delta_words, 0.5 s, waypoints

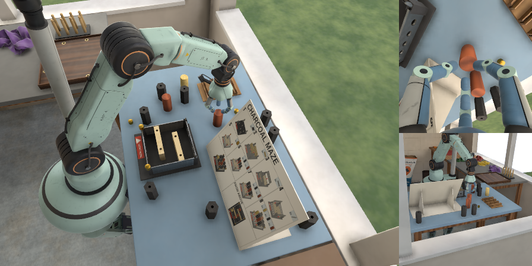R 89 812 655, -1 100 -1, 90 2 43, 30, tips 0 -23 146, 20 12 146, -20 11 147. Base. Camera 932, 1 84 55, 100 -1 0

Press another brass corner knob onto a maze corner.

R right 87 down 29 away 65 ccw 5 open 1t500500500i499500500m500499500 B500500500
